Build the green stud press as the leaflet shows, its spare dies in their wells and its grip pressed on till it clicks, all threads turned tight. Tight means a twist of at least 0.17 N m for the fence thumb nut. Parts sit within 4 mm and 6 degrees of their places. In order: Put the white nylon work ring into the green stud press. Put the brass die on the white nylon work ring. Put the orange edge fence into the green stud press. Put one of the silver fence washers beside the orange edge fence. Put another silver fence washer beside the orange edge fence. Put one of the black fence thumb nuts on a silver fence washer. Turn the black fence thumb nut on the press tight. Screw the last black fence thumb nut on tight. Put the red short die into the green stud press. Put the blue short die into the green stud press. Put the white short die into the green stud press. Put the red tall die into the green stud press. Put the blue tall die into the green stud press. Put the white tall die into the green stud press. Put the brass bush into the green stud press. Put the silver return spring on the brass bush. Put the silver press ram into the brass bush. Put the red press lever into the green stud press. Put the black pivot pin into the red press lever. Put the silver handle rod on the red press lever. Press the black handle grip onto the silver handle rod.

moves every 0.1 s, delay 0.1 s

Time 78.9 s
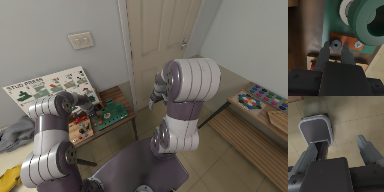C551 R522637342500600500585499552094e525536289 L405679339500600500552500415029e423572293

L511499511500500500500
L494499504
L480499494
L479499487
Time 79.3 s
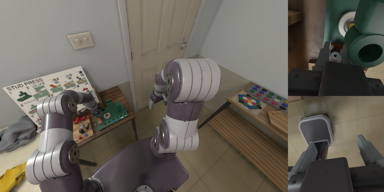C551 R522637342500600501585500552094e524536289 L406679342500600499552499415029e421574294

L490499487
L506499494
L520499505
L521499511
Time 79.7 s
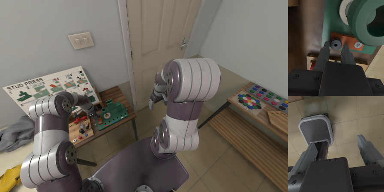C551 R522637342500600500585499552094e525536289 L405679339500600500552500415029e423572293

L510499511
L494498504
L480499493
L480499487
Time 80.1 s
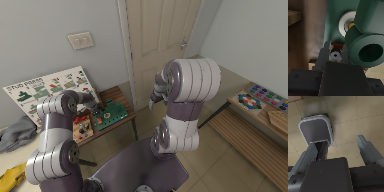C551 R522637342500600501585500552094e524536289 L406679342500600499552499415030e421574294

L490499487
L506499494
L520499505
L521499511
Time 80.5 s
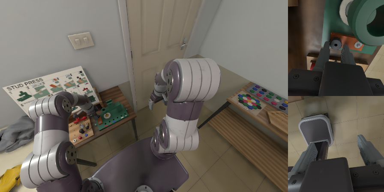C551 R522637342500600500585499552094e525536289 L405679339500600500552500415029e423572293

L510499511
L494499504
L481499493
L480499487
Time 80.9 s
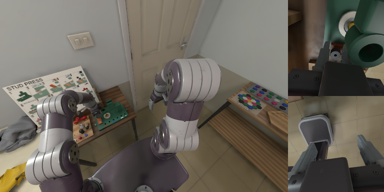C551 R522637342500600501585500552094e524536289 L407679342500600499552499415029e422574295

Re500501500 L490499487e494491496
L506499494
L520499505
L521499511
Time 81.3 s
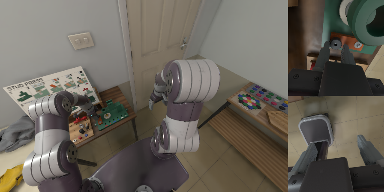C551 R522638342500600500585499552094e525536289 L405680339500600500552500415029e422572294

L510499511
L494499504
L480499493
L479499487
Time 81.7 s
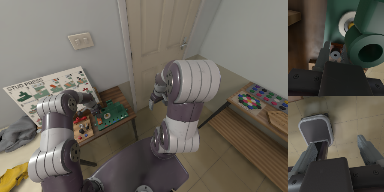C551 R522638342500600501585500552094e524536289 L406679342500600499552499415030e421573295

L490499487
L506499494
L521499505
L521499511
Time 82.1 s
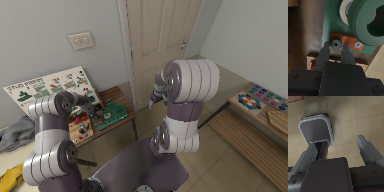C551 R522638342500600500585499552094e525536289 L405680339500600500552500415029e422572294

L510499511
L494499504
L480499494
L479499487
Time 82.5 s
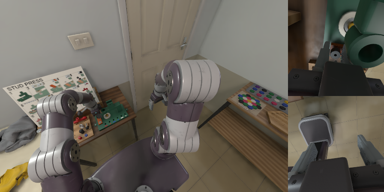C551 R522638342500600501585500552094e524536289 L406680342500600499552499415030e421574295

L490499487
L506499494
L520499505
L521498511
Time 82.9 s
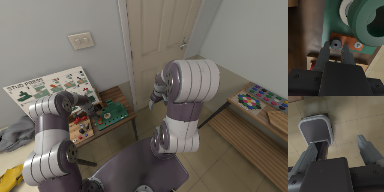C551 R522638342500600500585499552094e525536289 L405680339500600500552500415029e422572294

L510498511
L494498504
L480500493
L479500487
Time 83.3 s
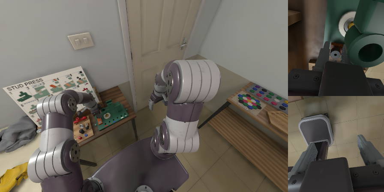C551 R522638342500600501585500552094e524536289 L406679342500600499552499415030e421573295

L490499487
L506499494
L520499505
L521499511
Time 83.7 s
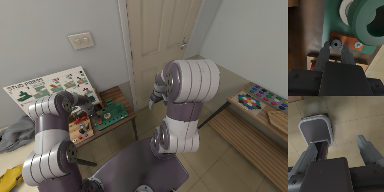C551 R522638342500600500585499552094e525536289 L405679339500600500552500415030e422572294

L511499511
L501499508
hold
hold
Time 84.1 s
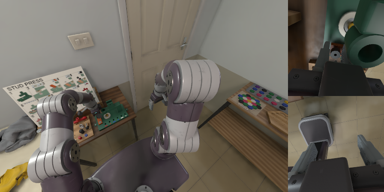C551 R522638342500600501585499552094e524536289 L408679343500600499552499415029e423574296

hold
hold
L487499495
L478499488
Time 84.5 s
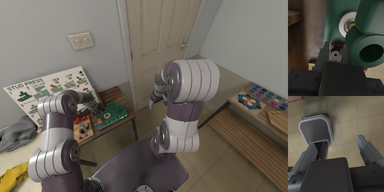C551 R522638342500600501585500552094e524536289 L407679342501600499552499415030e422574295

L482499486
L496499488
L513499499
L523499509
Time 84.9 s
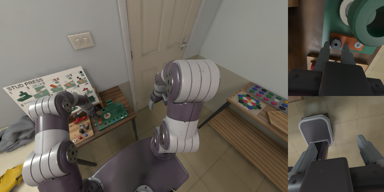C551 R522638342501600501585499552094e525536289 L405679339500600500552500415029e422572293

L517499512
L505499510
L493499503
L488500495
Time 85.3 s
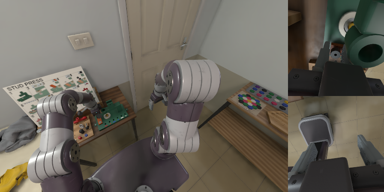C551 R522638342500600501585500552094e524536289 L407679342500600499552499415029e422574295

L490499493
L495499494
L499499496500500500486
hold
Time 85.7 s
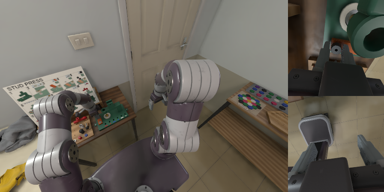C551 R522638342500600500585499552094e524536289 L406680340501600499552499415024e422573294

hold
hold
L501499499500504501500
L500499499500510500500
L501499499501514500500
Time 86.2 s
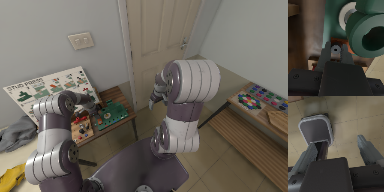C551 R522638342500600501585499552094e524536289 L406680340500600499547499412024e422573294

L500499499501515500500
L500499499500511500500
L500499499500506500500
hold
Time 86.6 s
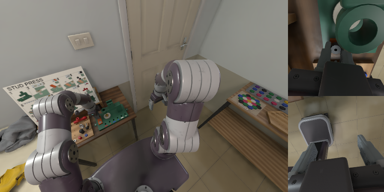C551 R522638342500600501585499552094e524536289 L406680340500600500534500406024e422573294

hold
L500499499500507500500
L500499499500511500500
L500499499500509500500
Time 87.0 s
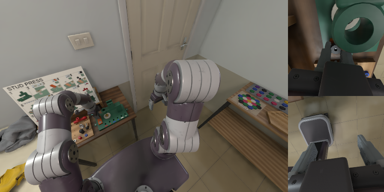C551 R522638342500600501585499552094e524536289 L406680340500600500527499404024e422573294

hold
hold
L501499499500500500510
L501499499500500500508
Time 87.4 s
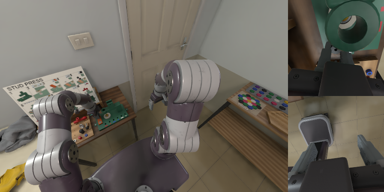C551 R522638342500600501585499552094e524536289 L406680340500600499524499403024e422573294

hold
hold
L500498499
L500493499
L498487498500498500500
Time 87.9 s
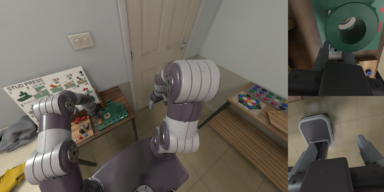C551 R522638342500600501585499552094e524536289 L406679340500600499524499403032e422572294

L488486492500488500500
L476488484500477500500
L465488476500466500500
L458486473500460500500
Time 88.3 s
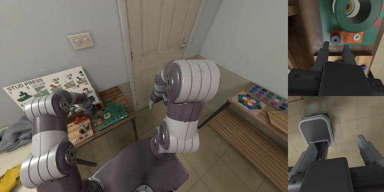C551 R522638342500600500585500552094e524536289 L399674336500600500545500411032e417568289

L456486471500457500500
L456488470500456500500
L456490470500455500500
L456493470499456500500
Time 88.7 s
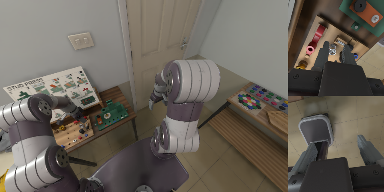C551 R522638342500600501585500552094e524536289 L381669324501600500589499454032e408564281

L455496470499456500500
L455500470499456501500
L455503470499455501500
L456506470500456501500
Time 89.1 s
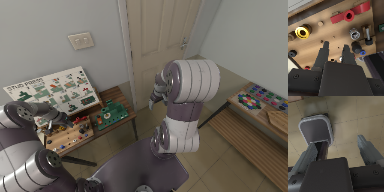C551 R522638342500600501585499552094e524536289 L363668312501600500599499516032e398566274

L456509471500456501500
L456512471500456500500
L457513471500457500500
L460513474500460501500
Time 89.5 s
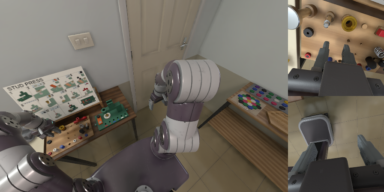C551 R522638342500600501585499552094e524536289 L345672300501600500570499572032e387573268

L471514480499470501500
L482515487500481501500
L492510494500491501500
hold
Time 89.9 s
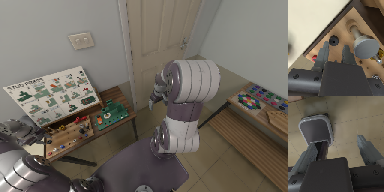C551 R522637342500600501585499552094e525536289 L334678293501600500538499593032e382580266

L500499500
hold
L501500500
L500504500
L500507500
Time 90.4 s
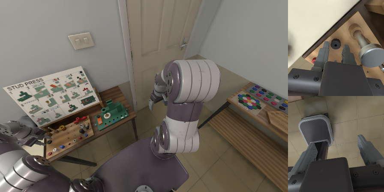C551 R522637342500600501585499552094e524536289 L333679293500600500537500593032e381581266

L500508500
L501507499
L501506499
L501504499
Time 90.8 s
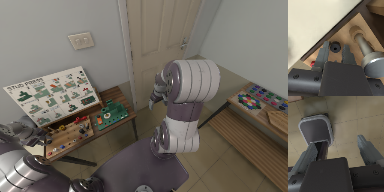C551 R522638342500600501585499552094e525536289 L333683293501600500537500593032e381583266

L501502500
hold
hold
L501499499500500500484
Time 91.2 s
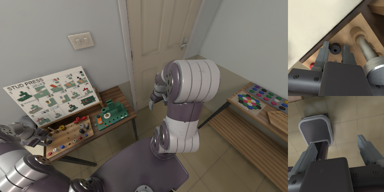C551 R522638342500600501585499552094e524536289 L333684293500600500537500593032e381583266

hold
hold
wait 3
L501493500
L503487501
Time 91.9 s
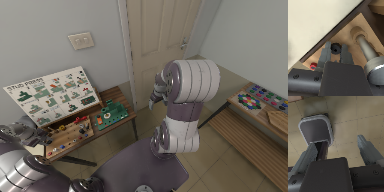C551 R522638342500600501585499552094e524536289 L333684293501600500537500593024e381583266

L513485506
L526486511500499500500
L537484516500498500500
L544482519500498500500
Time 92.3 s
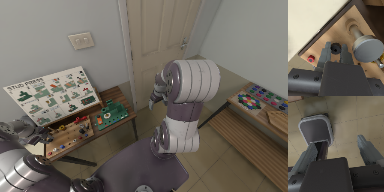C551 R522637342501600501585499552094e525536289 L340678296500600500536500593024e387575268

L548482520500498499500
L548483521500497499500
L549486521500497499500
L549488522500497499500
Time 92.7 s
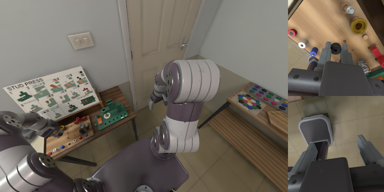C551 R522638342501600501585499552094e524536289 L359671305499600500533500594024e399565272

L550491522
L550495521500498499500
L550499521500497499500
L550502522500497499500
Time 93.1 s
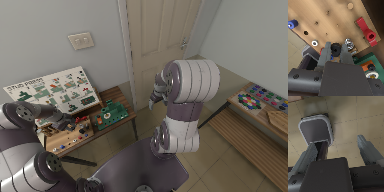C551 R522638342500600501585499552094e524536289 L379669314500600499530501596024e410561277

L550505522500497499500
L549507522501497499500
L548508521501497499500
L545509519
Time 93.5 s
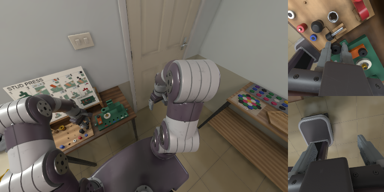C551 R522638342500600501585499552094e524536289 L397670323500600499526501597024e418561282

L534512514500499499500
L522514509500499499500
L510510504
hold
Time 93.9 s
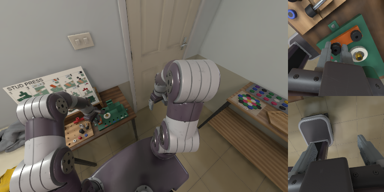C551 R522638342500600501585499552094e524536289 L412676329501600498524501597024e425565288

hold
hold
hold
L501501499501499500500
